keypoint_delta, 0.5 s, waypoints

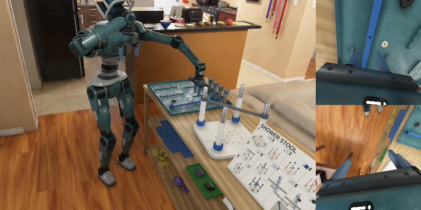R -148 431 1369, 0 100 0, 64 0 77, 110. L 329 810 1704, -1 100 2, -36 -2 93, 44. Base. Camera 909, 2 48 88, 100 -4 0

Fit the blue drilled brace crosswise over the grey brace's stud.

R500500500 L495572498501499499502499500
